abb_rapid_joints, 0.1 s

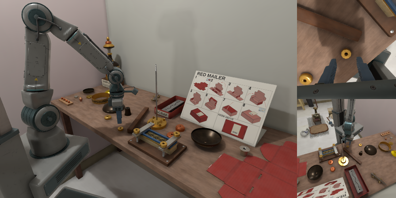R joints 14 8 -38 134 7 40 9, 272 -253 70, -1 0 -100, -91 -41 1, 43. Torso joints 375. Base. Camera -451 -653 528, 87 29 -40, 31 -95 -3
MoveAbsJ [14.1,7.9,-37.8,134.1,7.1,40.3,8.5], vmax, fine, tool0;
g_MoveTo 42.5;
Set_torso [375.3];
Set_base [0.0,0.0,0.0];

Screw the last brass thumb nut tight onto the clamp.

MoveAbsJ [16.0,10.5,-36.1,135.5,9.9,36.8,-0.4], vmax, fine, tool0;
Set_base [0.0,-0.1,0.0];
